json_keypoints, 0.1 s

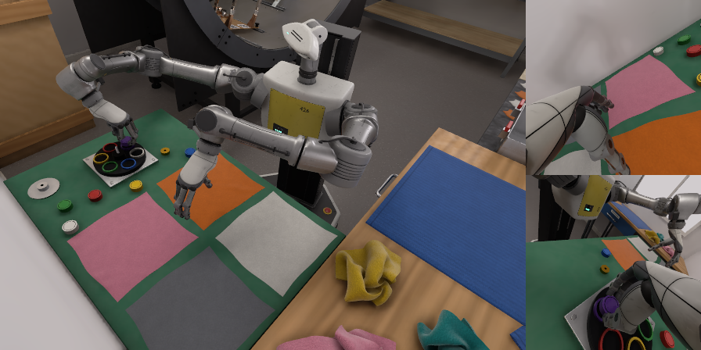R 528 -447 879, 0 0 -100, -18 98 0, 30, tips 15 26 134, 26 71 135, 6 72 135, -11 46 60. L 624 -72 905, 0 0 -100, -100 0 0, 104, tips 9 10 133, 25 -112 135, 7 -113 135, -11 -113 131. Base. Camera 1041 351 1593, -62 -32 -71, -50 86 6
{"right": {"points": [528.2, -446.8, 999.3, 532.2, -471.0, 879.3, 523.6, -422.3, 879.3], "thumb": [14.5, 25.9, 134.0], "index": [26.4, 70.9, 135.2], "middle": [6.4, 72.3, 134.7], "ring": [-10.8, 46.4, 59.9]}, "left": {"points": [623.8, -72.0, 1025.1, 561.7, -71.8, 905.2, 685.4, -71.8, 905.0], "thumb": [8.8, 9.9, 133.1], "index": [24.9, -112.5, 134.8], "middle": [6.5, -112.6, 135.3], "ring": [-11.4, -113.2, 131.3]}, "base": [0.0, 0.0, 0.000]}

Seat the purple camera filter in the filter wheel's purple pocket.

{"right": {"points": [527.3, -447.1, 997.1, 530.1, -464.3, 877.1, 524.0, -429.8, 877.1], "thumb": [14.5, 42.9, 130.0], "index": [25.0, 62.3, 132.7], "middle": [6.1, 66.2, 133.0], "ring": [-10.7, 46.3, 60.2]}, "left": {"points": [623.7, -71.9, 1025.1, 561.7, -71.8, 905.2, 685.4, -71.8, 905.0]}}
